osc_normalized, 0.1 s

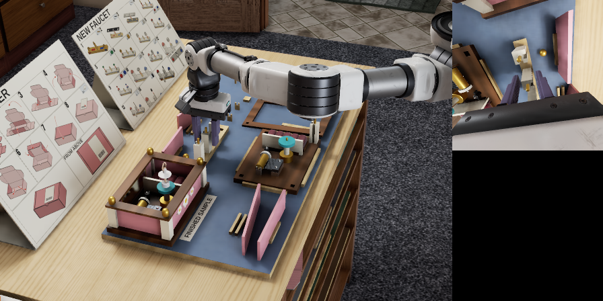R 752 172 63, 0 0 -100, 98 19 0, 33. Base. Camera -72 1401 1060, 44 -69 -57, -86 -52 -2

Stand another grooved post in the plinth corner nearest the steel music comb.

[0.000, -0.001, -0.002, 0.000, 0.000, 0.000, 0.81, 0.000, 0.000, 0.000]
